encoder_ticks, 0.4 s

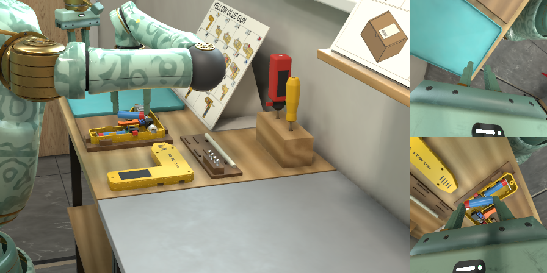R joints 103 26 -81 122 -131 122 6, 415 -65 95, 0 -1 -100, -74 67 -1, 63. L joints 127 61 -95 124 -115 117 -67, 443 259 158, 0 1 -100, -100 1 0, 25. Torso joints 179. Base. Camera -347 -1388 616, 56 75 -36, 81 -59 2
3221,2338,1126,3433,561,3436,2118,63,3488,2742,968,3460,744,3383,1288,25,179,0,0,2048

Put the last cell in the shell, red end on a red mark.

3204,2236,1090,3428,553,3396,1994,60,3487,2743,968,3460,744,3381,1289,25,179,0,0,2048
